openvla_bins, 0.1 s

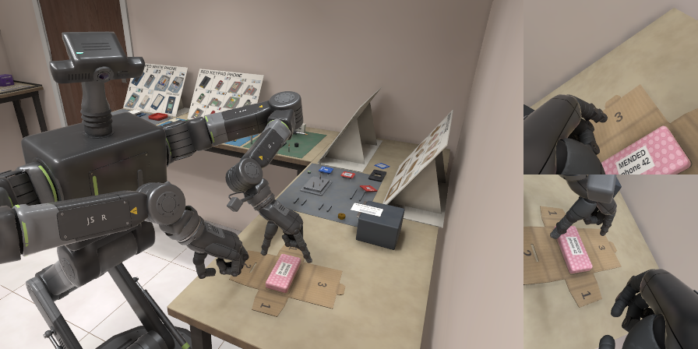R -80 205 753, 0 90 43, 95 -13 28, 12, tips 17 28 106, 18 66 108, 6 43 74, -10 40 66, -22 39 60. L 60 198 916, 6 93 37, -93 -8 35, 70, tips 15 11 123, 15 -105 124, 6 -43 75, -10 -41 67, -22 -39 60. Base. Camera 633, 0 -90 -43

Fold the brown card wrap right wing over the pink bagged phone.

130 128 145 128 140 134 31 128 128 128 128 128 128 128 128 128 128 128 128 128 128 128 142 131 124 130 128 132 146 128 125 128 128 130 128 128 128 128 128 128 128 128 128 128 128 128 128
